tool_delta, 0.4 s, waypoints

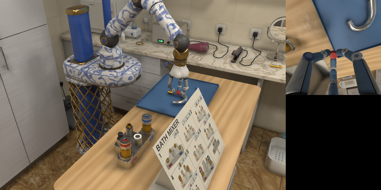R 165 656 1117, 0 100 1, 98 0 19, 18, tips 0 -17 146, 15 8 146, -14 8 146. Base. Camera 810, -1 52 86, 100 2 0

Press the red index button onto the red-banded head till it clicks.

R500500500500500500485t500510495i487493493m514492492 B500463500
